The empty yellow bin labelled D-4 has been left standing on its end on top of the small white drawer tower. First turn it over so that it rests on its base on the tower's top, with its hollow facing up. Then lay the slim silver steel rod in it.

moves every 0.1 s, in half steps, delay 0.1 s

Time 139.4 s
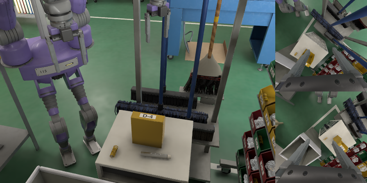C536 R443596415500600500586500551080e368532487 L519601477500600500586500551080e437526541

hold
L496510491496504500500
L489528478489510499493
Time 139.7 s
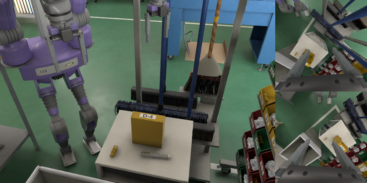C536 R443596415500600500586500551080e368532487 L518601477500600500586500551080e437526541

L483546464481516497500
L476560453477522496492
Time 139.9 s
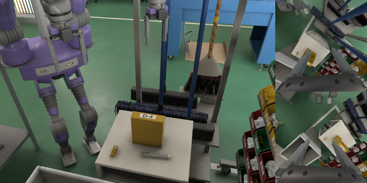C536 R443596415500600500586500551080e368532487 L516607472501600492589503545073e436526542

L472566446475524495500
L473566444472524496492
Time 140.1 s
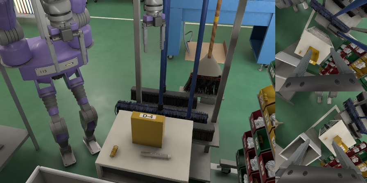C536 R443596415500600500586500551080e368532487 L513614467501599483593505536065e435526542

L472566446472524496500
L472566446472526496492
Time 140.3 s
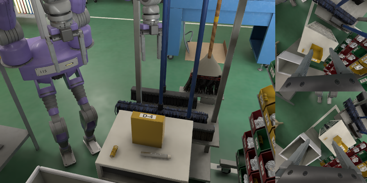C536 R443596415500600500586500551080e368532487 L511619462501597475595507529057e436526541

L473564444472526496500
L473564444472524496491
